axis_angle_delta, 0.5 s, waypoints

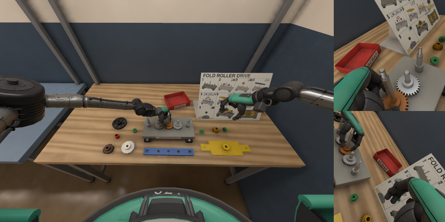R 433 -296 197, -1 0 -100, 82 58 -1, 46, tips 15 16 124, 24 77 126, 6 77 125, -10 40 66, -22 39 60. L 469 -6 72, -23 -34 -91, -84 54 1, 12, tips 16 -27 124, 16 -63 125, 7 -45 63, -10 -43 56, -22 -42 51. Base. Head 0 47. Camera 89 0 605, 66 0 -75, 0 -100 0

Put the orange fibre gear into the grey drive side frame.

right position: 0.1 0.0 0.0; gripper: 4.6; thumb: 0.0 0.0 0.0; index: 0.0 0.0 0.0; middle: 0.0 0.0 0.0; ring: 0.0 0.0 0.0; little: 0.0 0.0 0.0
left position: 0.0 0.0 -0.2; rotation: 0.54 -0.78 -0.31 0.1; gripper: 2.5; thumb: -0.1 0.9 0.0; index: 0.0 -1.1 0.0; middle: 0.0 0.1 0.5; ring: 0.0 0.1 0.2; little: 0.0 0.1 0.1
base: 0.0 0.0 0.0
head: 0.0 -0.1
